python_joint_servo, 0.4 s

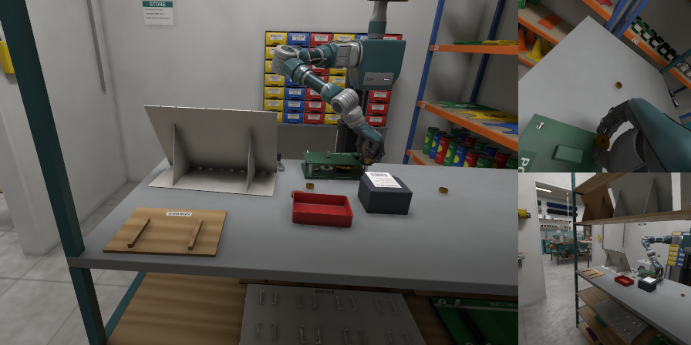R joints 87 56 -109 95 -65 40 132, 527 -158 82, 0 0 -100, 32 95 0, 19, tips 17 30 124, 23 63 124, 6 65 126, -10 43 56, -22 42 51. Torso joints 760. Base. Camera 1533 -608 455, -92 6 -39, 5 100 2
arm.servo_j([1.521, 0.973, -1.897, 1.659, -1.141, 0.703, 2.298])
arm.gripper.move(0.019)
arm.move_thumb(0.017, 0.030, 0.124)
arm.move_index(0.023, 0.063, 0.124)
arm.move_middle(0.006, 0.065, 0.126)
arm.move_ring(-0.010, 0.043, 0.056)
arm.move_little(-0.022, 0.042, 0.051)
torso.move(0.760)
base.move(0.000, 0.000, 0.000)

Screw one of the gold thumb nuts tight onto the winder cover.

arm.servo_j([1.594, 0.997, -2.004, 1.752, -1.363, 0.546, 2.698])
arm.gripper.move(0.004)
arm.move_thumb(0.013, 0.044, 0.120)
arm.move_index(0.023, 0.060, 0.123)
arm.move_middle(0.005, 0.053, 0.121)
arm.move_ring(-0.011, 0.043, 0.056)
